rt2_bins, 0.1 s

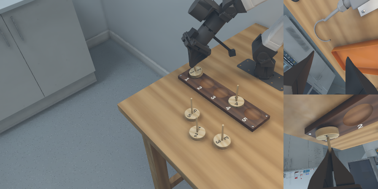R 256 -462 65, 62 -27 -74, 42 91 2, 4. L 325 301 132, 55 -4 -83, -58 70 -42, 75. Camera 802 170 724, -33 -66 -68, -81 56 -15

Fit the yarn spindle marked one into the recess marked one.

0 130 127 128 127 127 128 255 128 128 128 128 128 128 0
